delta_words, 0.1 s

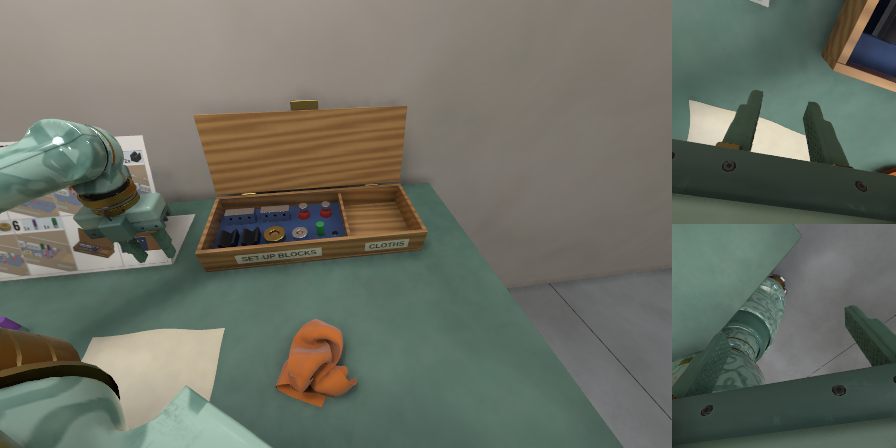R 352 237 -10, 0 100 0, 90 0 -43, 110. L -351 363 307, 0 100 -1, 98 0 22, 41. Base. Head 26 43. Camera 1345, 0 68 73, 100 0 0

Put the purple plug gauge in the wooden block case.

R right 0 tipaway 0 L left 50 near 20 tipnear 1 ccw 1 tipleft 1 open 3 B500500500 E499500
